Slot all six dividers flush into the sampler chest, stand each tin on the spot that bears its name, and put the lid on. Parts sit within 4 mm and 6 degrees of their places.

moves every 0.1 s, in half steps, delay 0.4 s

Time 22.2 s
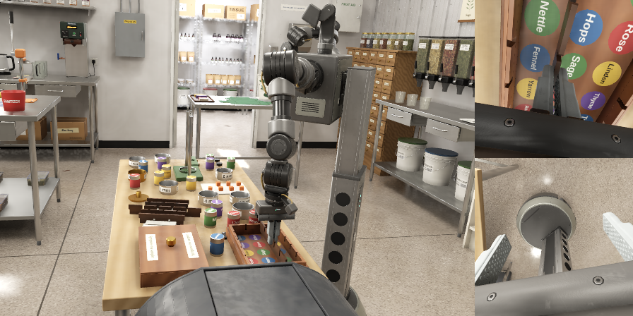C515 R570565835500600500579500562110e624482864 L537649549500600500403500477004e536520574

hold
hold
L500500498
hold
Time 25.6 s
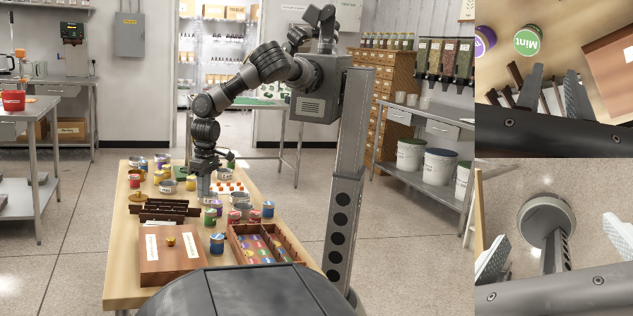C515 R570565835500600500579500562110e624482864 L480627586500600500459500409026e528516578

L431518545500470500500e443582543
L433532545498476500500e438554550
L433550543498484500500e434542556
L448562535498492500500e444536551
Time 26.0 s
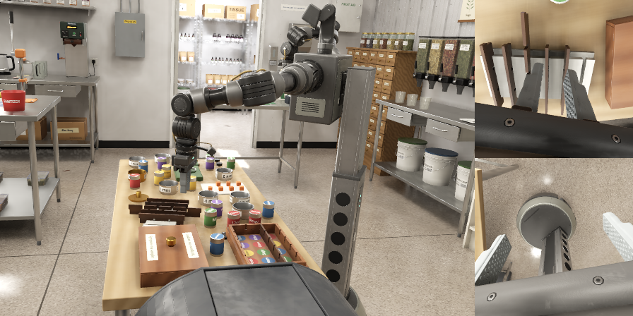C515 R570565835500600500579500562110e624482864 L463627596500600501485501401026e520537580

L468560518e466522534
L488544503e486510516
hold
hold
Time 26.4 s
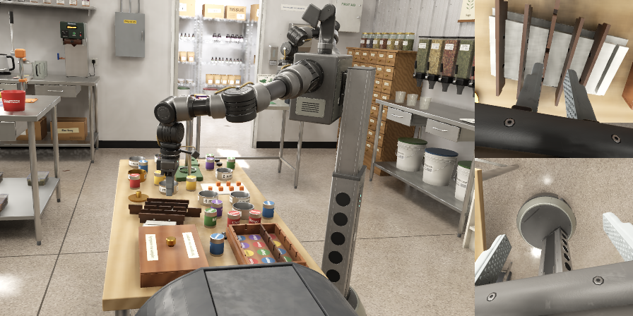C515 R570565835500600500579500562110e624482864 L450636605500600500500500400026e507551591

L502500500
hold
hold
L500502500
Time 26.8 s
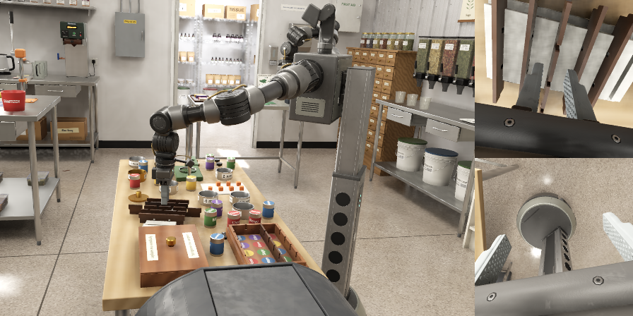C515 R570565835500600500579500562110e624482864 L447643606500600500501500400026e502554596

L502506500
L502510500
L500512500
L500512500
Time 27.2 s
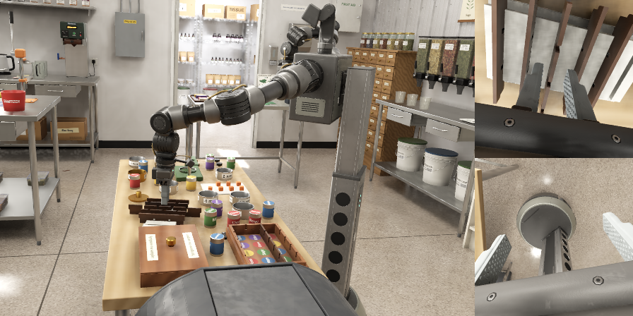C515 R570565836500600500579500562110e624482864 L447643606500600500501500400026e502554596

L500510500
L500510500
L500510502
L500512502
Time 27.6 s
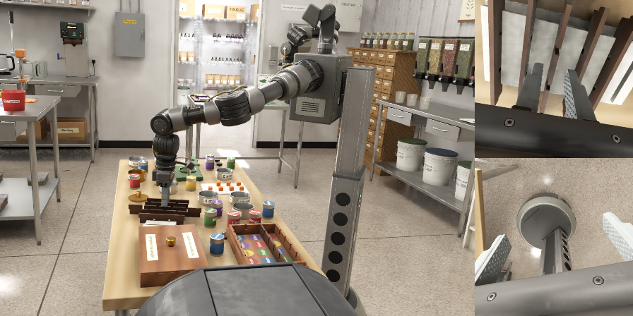C515 R570565835500600500579500562110e624482864 L447645606500600500501500400026e502555596

L500512500
L500510500
L500510500
L500510500
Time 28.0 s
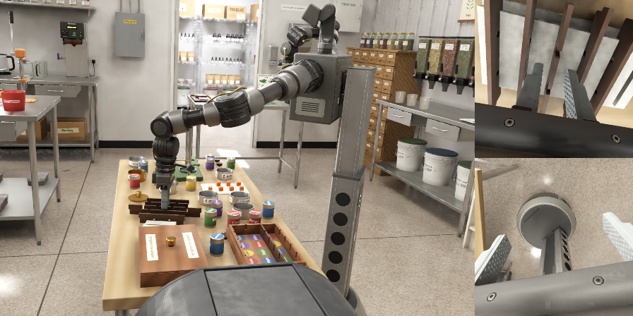C515 R570565835500600500579500562110e624482864 L447647606500600500501500400026e502556597

L500510500
L500506500
hold
hold
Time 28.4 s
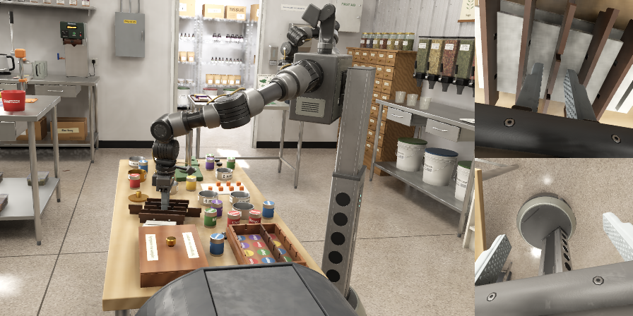C515 R570565835500600500579500562110e624482864 L447650606500600500501500400026e502557597

L500500500500498500474
hold
hold
hold
hold
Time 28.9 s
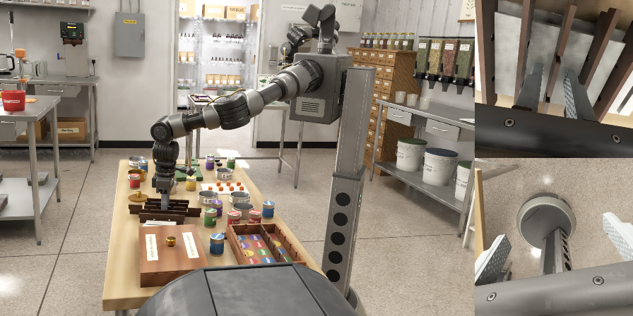C515 R570565835500600500579500562110e624482864 L447651606500600500501500400026e502558598

hold
hold
hold
L502476500
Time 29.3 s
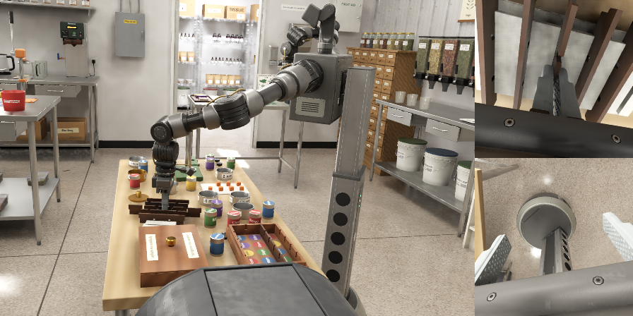C515 R570565835500600500579500562110e624482864 L447651606500600500502500400004e502558598

L504450498
L513424490
L528414480500502500500
L551428459500512500500
L573454443502526498500
L581480438502534498500
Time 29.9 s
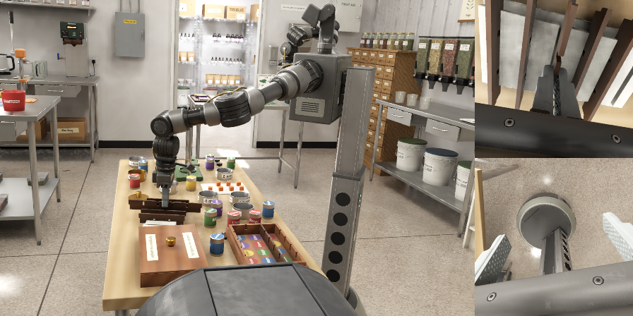C515 R570565835500600500579500562110e624482864 L448644606500600500501500400004e503556596

L577492440502538500500
L572498447500538500500
L570498447500540500500
L566498449500538500500
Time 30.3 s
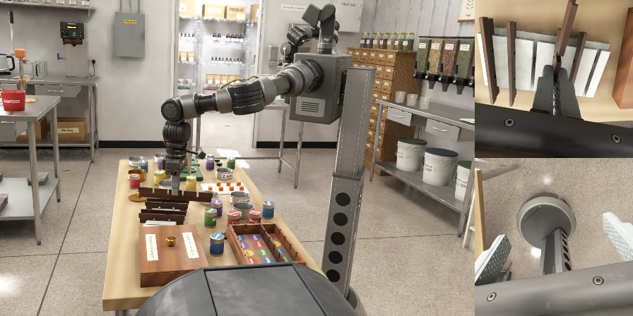C515 R570565836500600500579500562110e624482864 L459632597500600500489500401004e512544586

L564498450500538500500
L563500452500540500500
L563500452500540500500e535458492
L561500452500538500500e532462494
